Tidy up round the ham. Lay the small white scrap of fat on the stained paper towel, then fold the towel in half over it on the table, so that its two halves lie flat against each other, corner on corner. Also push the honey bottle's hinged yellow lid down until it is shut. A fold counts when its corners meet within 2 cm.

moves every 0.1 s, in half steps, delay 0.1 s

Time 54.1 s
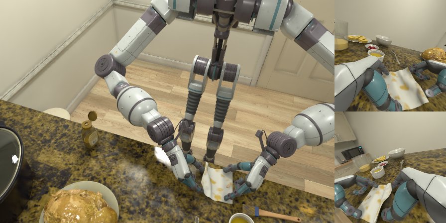C546 R540733383574567490488499401045t522513653i522603655m508555592e437701508 L565734380427568509512500599066t525501653i522383655m509446593e705669455

R529500493500494500500e510496478 Lt494500500
R525498494500492500500e505490477 Lt493500500
R523496494500494500500e506490479 Li499501500
R518492496498496501500e506496487 Lt492500499i498501499
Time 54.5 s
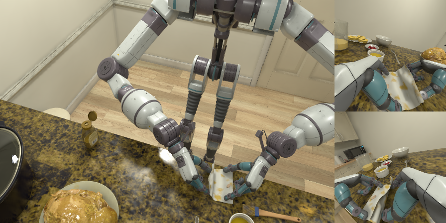C546 R546733382574567493491499400049t522510653i522606655m508554593e439701504 L564734380427568509512500599066t524501654i522383655m509446593e705669455

R511484496
R512482498 Lt492500499
R516484499 Lt492500499i499502500
R520484498498500501500 Lt491500500
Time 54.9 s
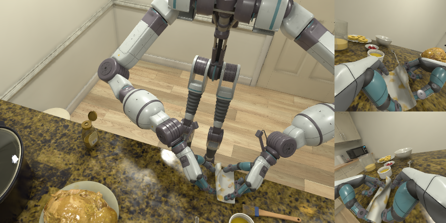C546 R549731382574567494493498400049t522510653i522606655m508554593e440700502 L564734380427568509512500599066t523501653i521382654m509446593e705669455

R522484495
R518486496
R511490496 Lt491500499i500502501
R506496498
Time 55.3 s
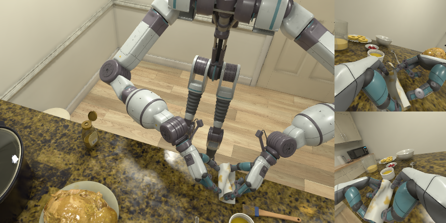C546 R553727381574567493493498400050t522510653i522606655m508554593e442701500 L564734380427568509512500599066t523501654i521383654m509446593e705669455

Lt490500499
Lt490500499
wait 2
Lt489500498
hold
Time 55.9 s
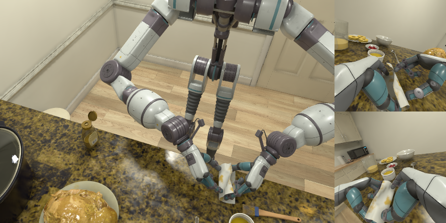C546 R554727381574567493493497400050t522510653i522606655m508554593e442701500 L564734380427568509512499599066t522501653i521383655m509446593e705669455

R499500496
hold
hold
Lt489499499
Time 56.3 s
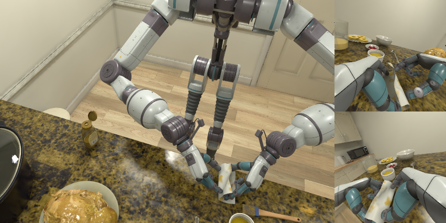C546 R554727381574567493493497400050t522510653i522606655m508554593e442701500 L564734380427568509512499599066t522501653i521383655m509446593e705670455

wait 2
L502512499501502497500
R502500499500502500500 L501514497504502499500t488499500
R508504498
R516508497 Li500501500
R519510494502502499500 Lt491499499
